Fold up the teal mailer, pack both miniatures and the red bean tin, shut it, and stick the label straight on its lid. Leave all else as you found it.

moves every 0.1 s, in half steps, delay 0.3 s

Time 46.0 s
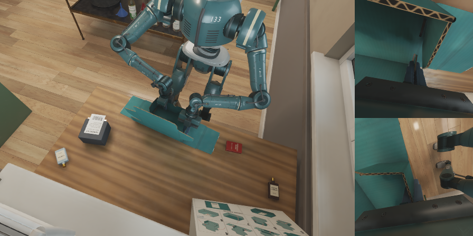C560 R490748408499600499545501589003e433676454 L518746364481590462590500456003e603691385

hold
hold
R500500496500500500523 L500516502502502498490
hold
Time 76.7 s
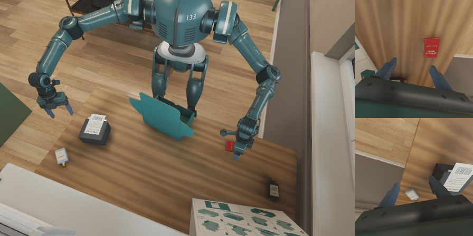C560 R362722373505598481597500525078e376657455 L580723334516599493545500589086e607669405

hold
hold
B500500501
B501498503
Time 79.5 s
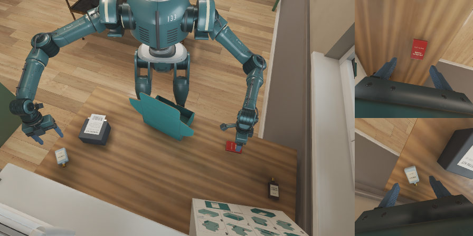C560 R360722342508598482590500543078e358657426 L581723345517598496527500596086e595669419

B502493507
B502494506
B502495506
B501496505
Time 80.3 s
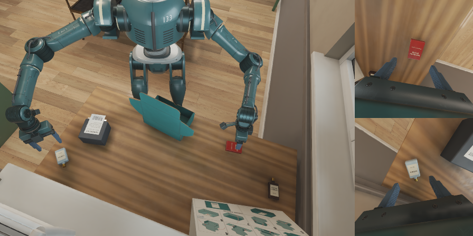C560 R360722335509598482589500546078e356657420 L582723347517598496523500597086e593669422

hold
hold
hold
hold
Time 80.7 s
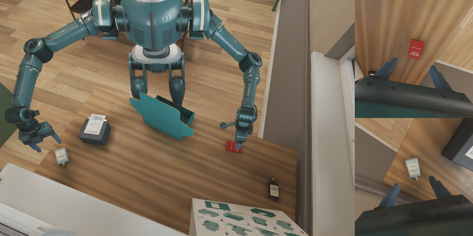C560 R360722335509598482588500547078e355657419 L582723348517598496523500597086e592669422

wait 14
R502530496 L502530500
R504562492 L504562502
R506578488 L506578502
R506576488498502500500 L506576500
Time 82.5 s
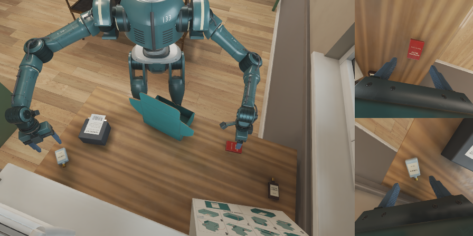C560 R360724334509598482588500547078e356658418 L582725348517598496523500597086e592670423

R506570490 L506570500498498500500
R504568492 L506568502
R504556492 L506556500
R504544494 L504544500
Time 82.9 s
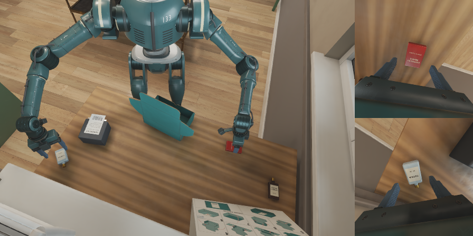C560 R361739332509598482589500546078e360663415 L583739348517599497523500597086e590674423

R502524496 L504524500
R500508498
hold
hold
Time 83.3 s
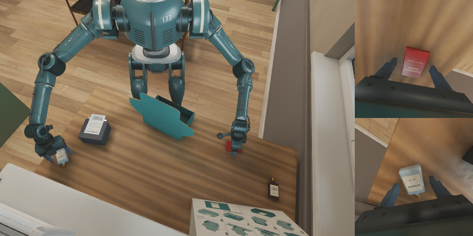C560 R362750331509598482589500546078e366670411 L584751348517599496522500598086e587679423

hold
R500500500500500500463 L500500500500500500463
hold
hold
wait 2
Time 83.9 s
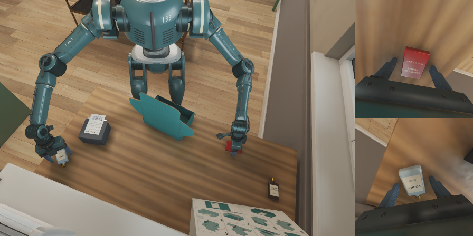C560 R362750331509598481589500546069e366670411 L584750348517599496522500598079e587679423

hold
hold
hold
R498464504500500500490 L496464500500500500490
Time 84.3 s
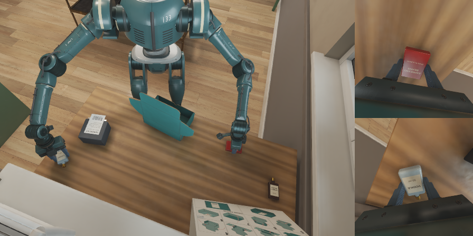C560 R362750331509598481589500546047e366670411 L584751348517599496522500598055e587679423

R496426506e465458521 L492428500e520470503
R494406508 L492408502e524462501
R496410508 L492412504
R496412508 L492414502502502500500
R496418506 L492420502
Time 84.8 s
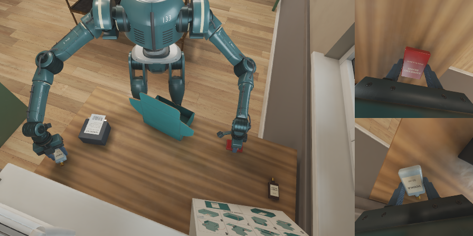C560 R362740331509598481589501546047e360663414 L583741348517598496522501598055e591674424

R498448504 L496450502
R500482502 L498484500
hold
hold
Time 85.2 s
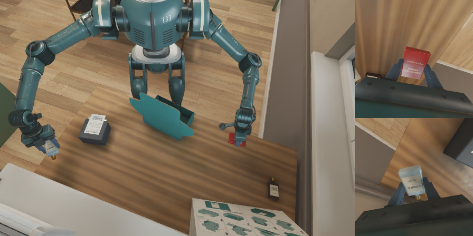C560 R361724333509598481589501546047e356658417 L582725349517598496523500597055e593670424

hold
L500500500 B499502498
B498506493
B497511488
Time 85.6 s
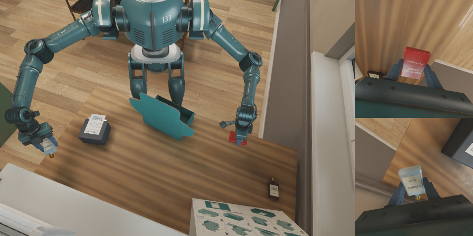C560 R361722333509598481589500546047e356657418 L582723349517598496523500597055e593669423

B495516483
B494521478
B493524474
B492527471
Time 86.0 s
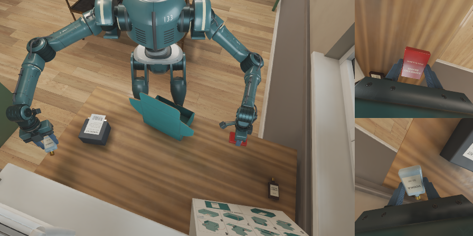C560 R360722338509598481590500543047e358657423 L581723347517598496526500597055e595669421

B491530468
B490533464
B489536462
B489538460
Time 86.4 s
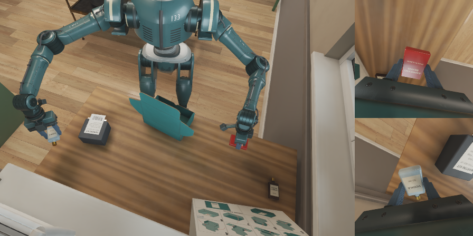C560 R360722350507598481593500537047e363657433 L581723343517598495533500594055e600669417

B489538460
B489539458
B489539458
B490538459
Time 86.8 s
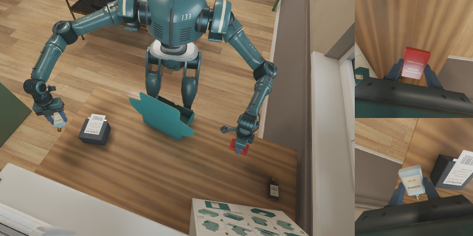C560 R362722369505598480597500526047e374657451 L581723337516598493543500590055e607669408

B490536461
B490534463
B490532465
B491530468
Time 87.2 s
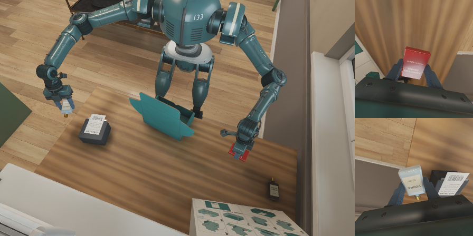C560 R367722391502598479599500512047e392657472 L579723329515598491555500583055e615669395

B493526473
B494522476
B494518480
B495514485
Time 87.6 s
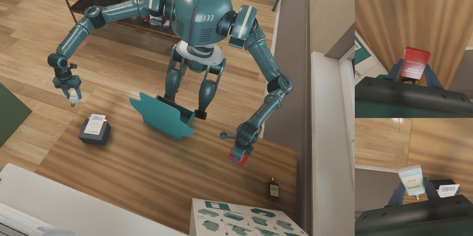C560 R372722407500598479600500503047e404657485 L577723324514598489563500578055e620669386

B497510490
B499505495
hold
hold
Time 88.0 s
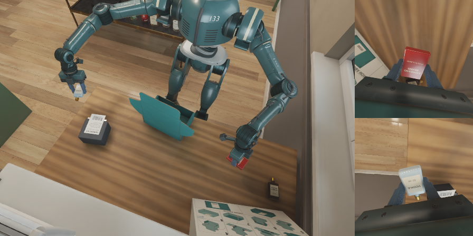C560 R375721413499598479600500498047e410657490 L576723322513598489567500575055e621669382

R500500500
hold
hold
R508498500500504500500 L496498504500504500500
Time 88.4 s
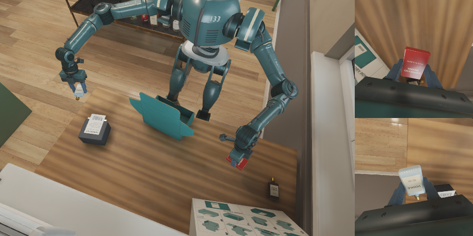C560 R375722414499598479600500498047e411657491 L576723321513598489567500574055e622669381

R546496497500518500500 L477496527500524500500
R586494494500536500500 L455494551498544500500
R608494493500544500500 L446490566498554498500
R610492493500546498500 L446490566498554498500
R610494493500546498500 L442492566498556500500
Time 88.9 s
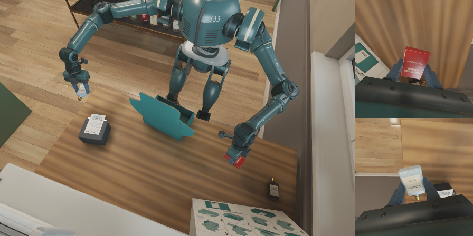C560 R381721413497598479599501488047e411657493 L572722325512598487575500566055e622669381

R610494493500548498500 L442492566498556500500
R612494493500548498500e501504476 L440492570500554500500
R612492493500546498500e501502468 L434494572500552498500
R610492493500540500500 L428496572500546498500e470508489
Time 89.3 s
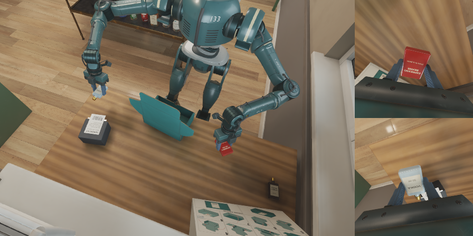C560 R405720412490598481590501456047e411657497 L560720339506598481595501530055e625670383

R608496495500532500500 L428500570500538500500e460508487
R610500501500508498500 L426504570502530500500
R610504509500482498500 L422506570502524500500
R602508515500460500500 L422506570502520500500
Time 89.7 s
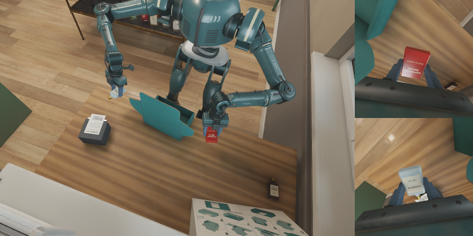C560 R431718411485598485570500429047e412658488 L544719356498598479600500491055e618672381

R588510515500450500500 L422506570502520500500
R552506511500466498500 L422506570502520500500
L422508570502520500500
R500500500500498500500 L424508568502520500500e420510502
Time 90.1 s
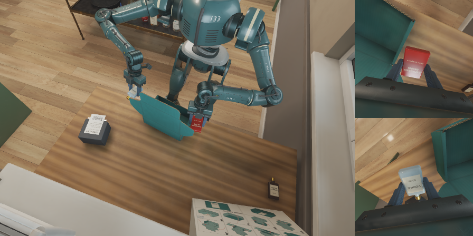C560 R451720413488598483583500444047e413661484 L529720369496598481597500477055e608676379

L424506568502520500500
L424506568502520500500
L430506564502518500500
L455504541
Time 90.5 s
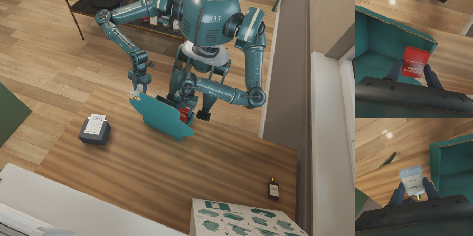C560 R455720414490598481588500453047e414662483 L510722386493598484592500460055e587680379

L482500517500504502500
L500500500
hold
hold
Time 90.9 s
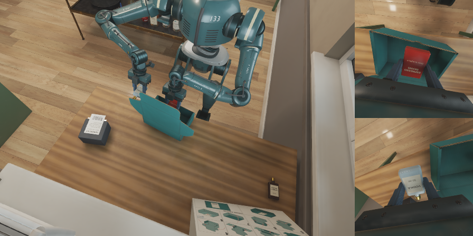C560 R455720414490598481588500453047e414662483 L500723395492599485588500453055e576682381

hold
L489528482
L479558467500502500500
L481576471
L490578484498502500500e500520512
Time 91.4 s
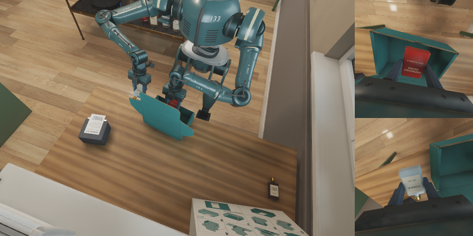C560 R455720414490598481588500453047e414662483 L500723394491598485588501453055e576682382

L498576496e502520512
L500566498
L500552500
L500538500
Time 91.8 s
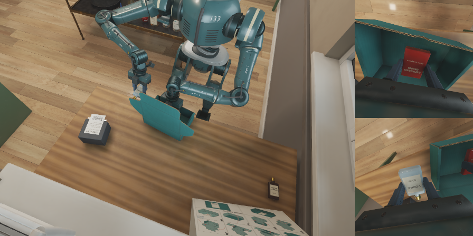C560 R455720414490598481588500453047e414662483 L497737389492598485588500452055e575686384

L500520500
hold
R500500500
hold
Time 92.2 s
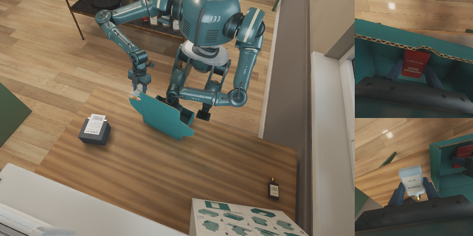C560 R455720414490598481588500453047e414662483 L497749389491598484587500451055e576689386

L500500500500500500500
hold
hold
hold
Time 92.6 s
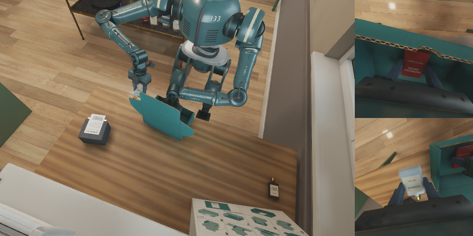C560 R455720414490598481588500453047e414662483 L497749389491598485587500451055e576689386

L500500500500500500510
L500500500500500500508
hold
hold
L500498500
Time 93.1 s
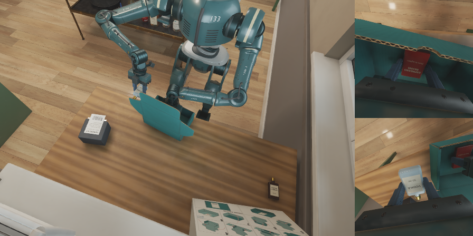C560 R455720414490598481588500453047e414662483 L497749389491598485587500451063e576690386

L502466504
L506422508
L508394512
R502500498 L510392512
R530502483 L530412489500494498500e517464475
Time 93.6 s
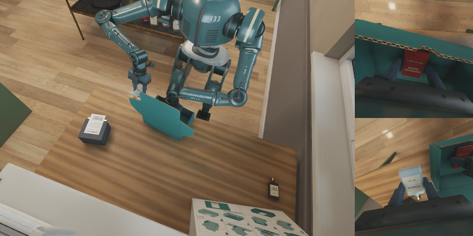C560 R455720414490598481588500453047e414662483 L497744390491598484587500451063e576687385

R563504462 L557444458500486498500e549470475
R585506450 L578470436500480500500e575480478
R589506447500502500500 L586486428500478500500e588486486
R585508450 L586494426498478500500e590488493
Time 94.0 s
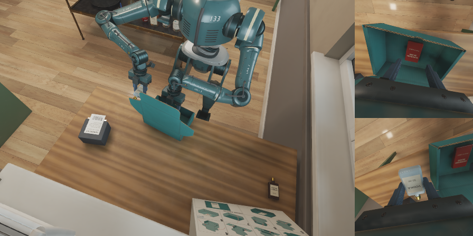C560 R457720413490598481588500453047e414663480 L500725390491598484588500453063e577682381

R577512450 L586496426498478500500e588484498
R549532451 L586494424498478500500
R517554456 L586492424498478500500
R497570470 L586494426498478500500
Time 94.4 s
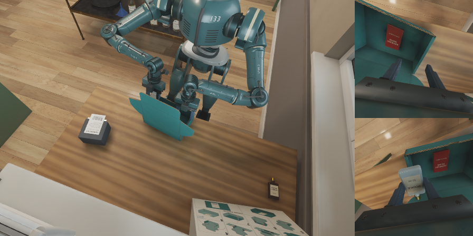C560 R478722401490598482588500452047e427669457 L520720374494598482595500469063e600677378

R494576488 L586496426498480500500
R492572498 L590498427496484500500
R492564504e506522510 L590498427496488498500
R494552504e504514506 L590500429494496498500
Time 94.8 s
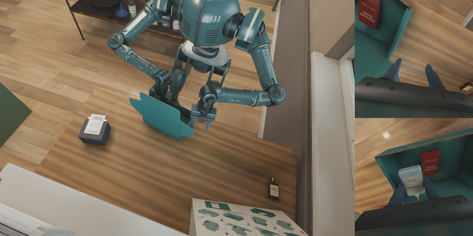C560 R482734393490598482588500452047e432675453 L539719358497598480599500485063e616673380

R498540502 L592504429494502498500
R500522500 L592504431492504496500
L592504429492504496500e547470521
L592504431492504496500
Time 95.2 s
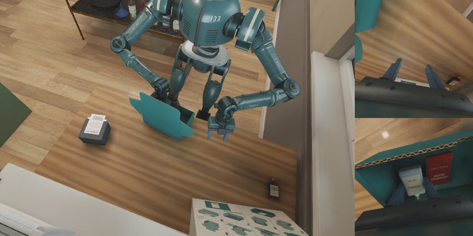C560 R480746393490598481588500452047e433679455 L556719344499597477600499491063e627669384

L594504429492504496500
L590504431492504496500
L592504429492504496500
L592504431494506496500
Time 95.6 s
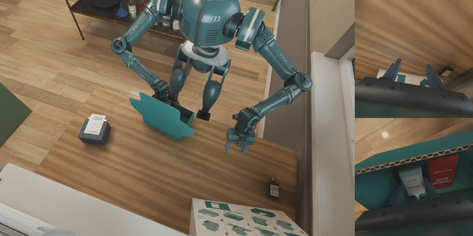C560 R480749393490598481588500452047e434680455 L578720328501596472599495488063e638663389

L592504431494506498500
L592504431492504498500
L592506431492504496500
L584524438492504496500
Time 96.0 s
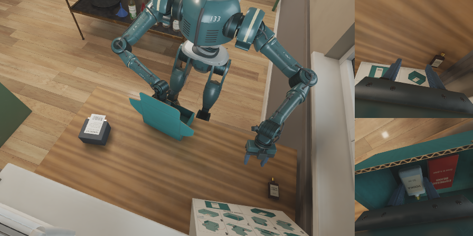C560 R480749393490598481588500452047e434680455 L596721315502595468599493485063e641661391

L570548446494504496500
L545578465496502498500
L518598483e468532489
L502576498e478526493
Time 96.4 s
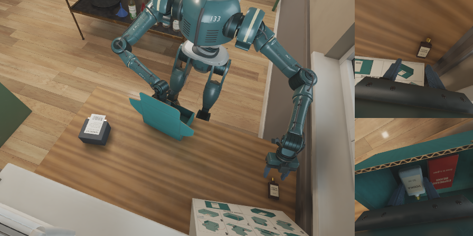C560 R480749393490598481588500452047e434680455 L617725299503593462598490482063e639664390

L498532500498500498500e490512498
hold
R500500502
L498502500500500500515
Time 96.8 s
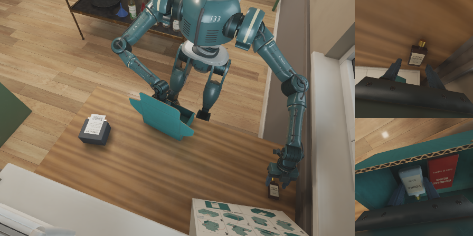C560 R480749393490598482588500452047e434680455 L622740296503592461598489481063e634668388

R500504500 L506518494
R500506500 L516536490500498500500
R500506500 L516544490
L510540492
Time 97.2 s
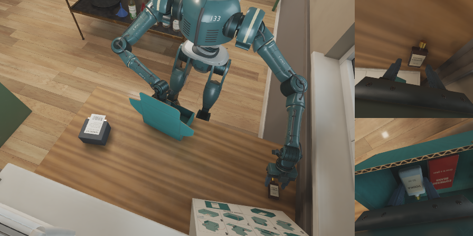C560 R480749393490598481588500452047e434680455 L621741296503592461597488481072e633669388

L504524494
hold
L500502498
hold
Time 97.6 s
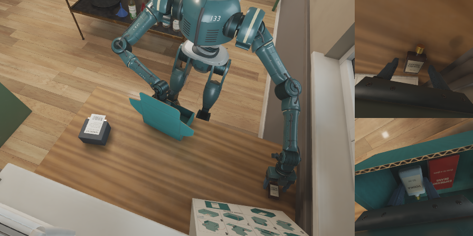C560 R480750393490598482588500452047e434680455 L624749294504592461598489482078e628673386

L500502498500500500463
hold
hold
hold
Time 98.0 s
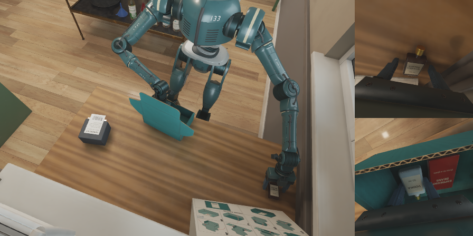C560 R480750393490598482588500452047e434680455 L624750294503592461598489482073e627674386

L500500500
hold
hold
hold
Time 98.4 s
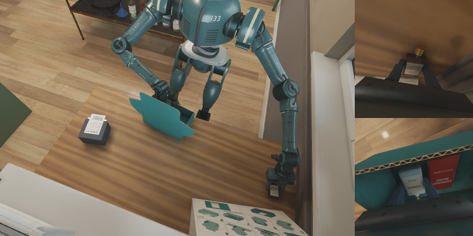C560 R480750393490598482588500452047e434680455 L624750294503592461598489482049e627674386

R500500500 L500500500500500500490
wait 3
R500500500500500500510 L484458510502498500500
R500500500500500500507 L469420523
L451416539504498502500
R500494502 L431436552506498504500
R502458506 L420458560506496504500
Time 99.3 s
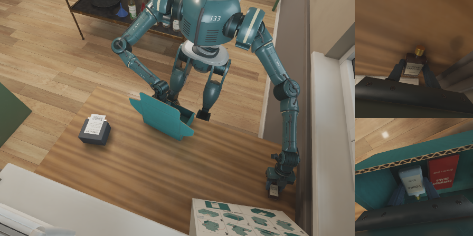C560 R480750393490598482588500452054e434680455 L622745295504592461598489483048e633670388

R504416510 L414472566506496504500
R506394512500502500500 L412478569508496504500
R507394518e480454495 L412480567508496504500
R497418544494500504500 L410480567506496504500
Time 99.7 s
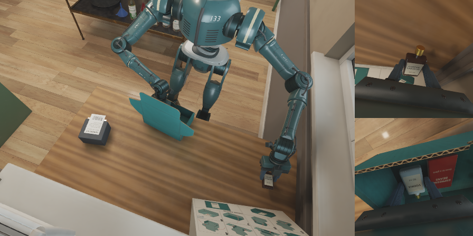C560 R481743394490598481588500452054e432677455 L608732306503593464598491484048e640665391

R488452570486500508500 L410480567506496504500e488500490
R480492581484500508500 L410478567508496502500e482502487
R478520567486500508500 L412480565508496502500
R483546532 L412482567508496504500
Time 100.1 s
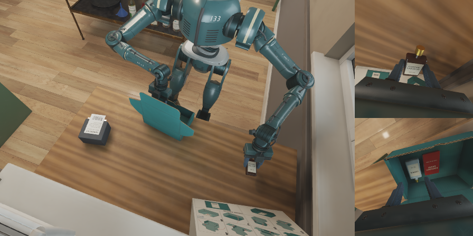C560 R481724401488597478587500452054e426670459 L589728320501595469599494487048e639665391

R488562500498500502500 L414480566506496504500
R490570484 L414480564506498504500
R491566482 L414482564506498504500
R494540488 L414484566506500502500
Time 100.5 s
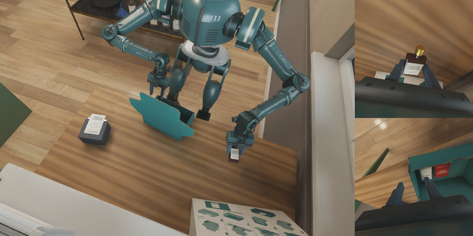C560 R477728412483594470587500451054e422672467 L572724332501596473599497490048e635667388

R498514496 L412488569506506502500e443518478
L414494568502514502500e443514480
L416502568500520502500
L416508572500524500500
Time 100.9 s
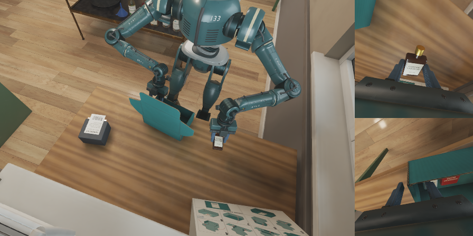C560 R475740409483594470587500451054e424677468 L553720346499597477600499491048e625671384

L416510572500526500500
L416510572498528502500
L418510572498528502500
L418510572498528500500e424514498
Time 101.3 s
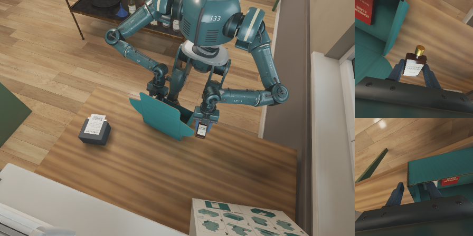C560 R475740409483594470587500452054e424677468 L533720363495598479597500475048e608677379

L422510566498528500500
L451504541
L482502517500506502500
hold
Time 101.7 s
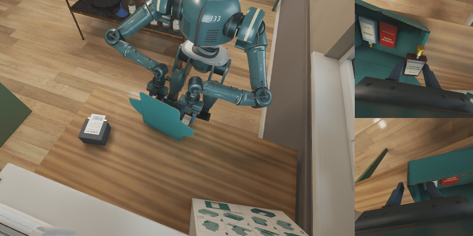C560 R475740409483594470587500451054e424677468 L517722377490597479591500458048e596680379

hold
hold
hold
L491528482
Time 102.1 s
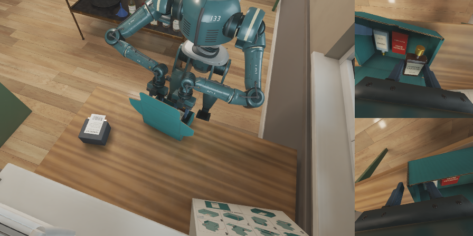C560 R475740409483594470587500452054e424677468 L510723382488597479587500451048e590681379

L483558468
L487578474
L494580486
L502574494
L506564496
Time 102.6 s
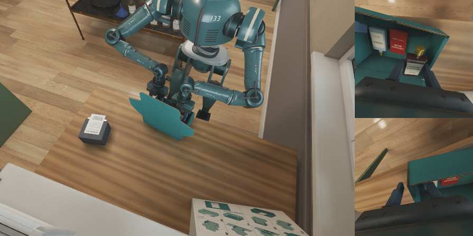C560 R475740409483594470587500451054e424677468 L508731378488597479587500451048e589684381

L506550498e504510508
L504536498
L502520500
hold
